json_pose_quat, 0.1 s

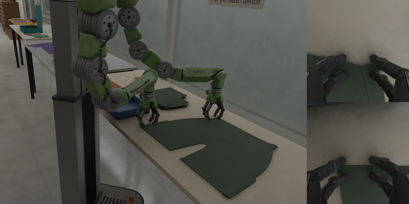R 218 122 816, 0 0 -100, 74 67 0, 44, tips 18 -30 146, 18 29 146, -18 31 146, -18 -31 146. L 566 320 817, 0 0 -100, 86 51 0, 44, tips 18 30 147, 18 -30 146, -18 -31 146, -18 32 146. Base. Camera 482 -1141 1459, -17 91 -38, 98 21 6
{"right": {"position": [0.218, 0.122, 0.816], "rotation": [0.001, -0.403, -0.915, -0.001], "gripper": 0.044, "thumb": [0.018, -0.030, 0.146], "index": [0.018, 0.029, 0.146], "middle": [-0.018, 0.031, 0.146], "ring": [-0.018, -0.031, 0.146]}, "left": {"position": [0.566, 0.320, 0.817], "rotation": [0.002, 0.496, 0.868, -0.001], "gripper": 0.044, "thumb": [0.018, 0.030, 0.147], "index": [0.018, -0.030, 0.146], "middle": [-0.018, -0.031, 0.146], "ring": [-0.018, 0.032, 0.146]}, "base": [0.000, 0.000, 0.000]}

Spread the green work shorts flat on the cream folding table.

{"right": {"position": [0.220, 0.122, 0.814], "rotation": [0.001, -0.403, -0.915, 0.000], "gripper": 0.033, "thumb": [0.018, -0.023, 0.145], "index": [0.018, 0.019, 0.144], "middle": [-0.018, 0.021, 0.144], "ring": [-0.018, -0.020, 0.144]}, "left": {"position": [0.563, 0.319, 0.814], "rotation": [-0.002, 0.497, 0.868, -0.003], "gripper": 0.033, "thumb": [0.018, 0.023, 0.145], "index": [0.018, -0.020, 0.144], "middle": [-0.018, -0.021, 0.144], "ring": [-0.018, 0.021, 0.144]}}
